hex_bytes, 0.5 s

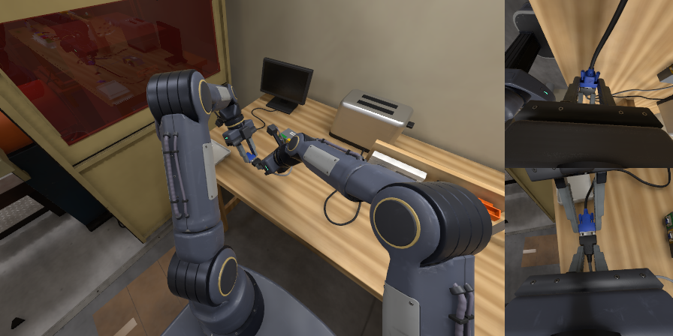R 34 548 488, -45 77 45, 70 0 71, 17. L -8 548 528, 38 86 -35, 68 0 73, 33. Camera 1503, 0 76 65, 100 0 0

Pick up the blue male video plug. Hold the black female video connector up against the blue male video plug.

80A80080080B7FD7FF9198318047DF800800800FFF
